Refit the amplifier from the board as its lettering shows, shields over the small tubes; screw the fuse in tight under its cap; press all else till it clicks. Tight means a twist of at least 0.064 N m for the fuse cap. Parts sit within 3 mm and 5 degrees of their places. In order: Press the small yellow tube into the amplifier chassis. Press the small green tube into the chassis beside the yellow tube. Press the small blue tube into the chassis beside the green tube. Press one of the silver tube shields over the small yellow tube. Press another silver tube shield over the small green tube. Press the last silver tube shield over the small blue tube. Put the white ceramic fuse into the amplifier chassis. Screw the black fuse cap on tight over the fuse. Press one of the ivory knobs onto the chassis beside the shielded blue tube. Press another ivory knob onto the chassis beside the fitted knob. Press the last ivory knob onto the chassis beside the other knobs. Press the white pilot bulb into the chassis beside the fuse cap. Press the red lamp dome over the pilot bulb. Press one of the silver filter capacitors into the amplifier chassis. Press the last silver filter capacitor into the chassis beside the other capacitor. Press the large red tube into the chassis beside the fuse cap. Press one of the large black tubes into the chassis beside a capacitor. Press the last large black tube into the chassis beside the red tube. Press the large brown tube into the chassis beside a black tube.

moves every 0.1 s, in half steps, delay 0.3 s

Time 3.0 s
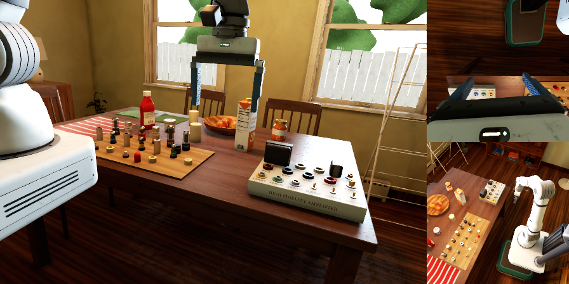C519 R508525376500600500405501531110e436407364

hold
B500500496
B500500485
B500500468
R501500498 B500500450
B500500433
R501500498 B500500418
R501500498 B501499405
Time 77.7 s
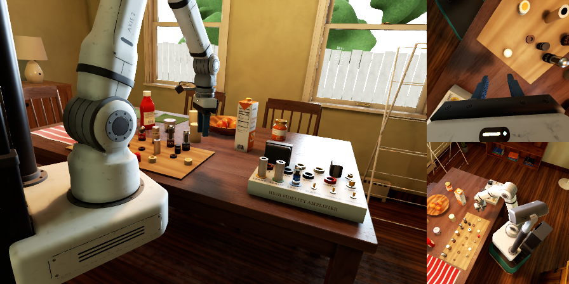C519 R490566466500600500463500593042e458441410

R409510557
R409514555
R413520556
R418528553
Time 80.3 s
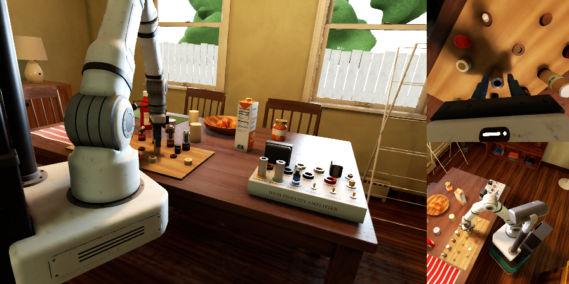C519 R449589492500600500463500593042e446454439

R500500500500500500460
R500500500500500500465
hold
hold
hold
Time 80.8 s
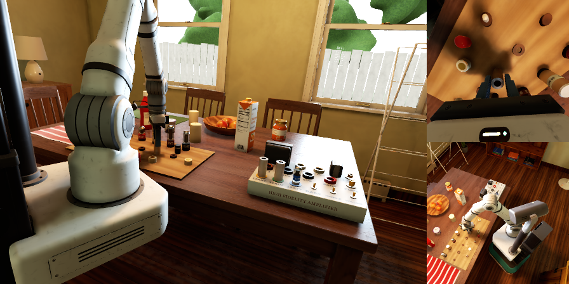C519 R449589492500600500463500593026e446454439

hold
R500482500
R502460499
R510432494
R520414489
R540410475
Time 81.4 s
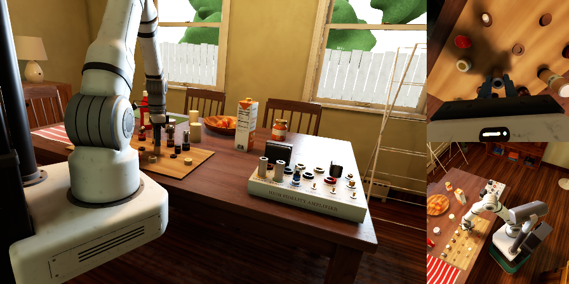C519 R449586492500600500463500593025e446452436

R559418464
R576434456500500500500
R585450450
R591464445
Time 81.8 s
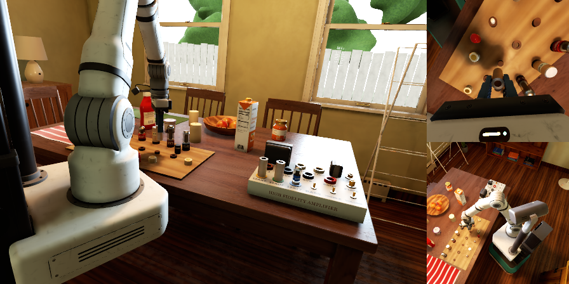C519 R455569489500600500463500593025e448444421

R593474444
R595480444
R598486443
R598490443
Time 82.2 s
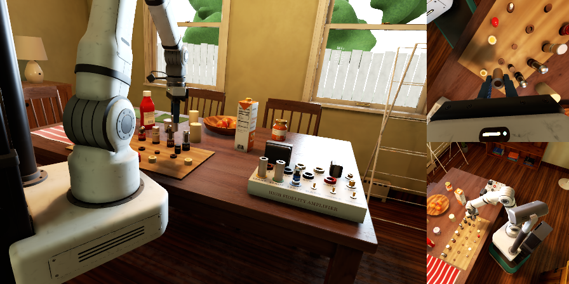C519 R473559477499600500463499593025e453440408

R598494443
R598498443
R598500441
R598502441
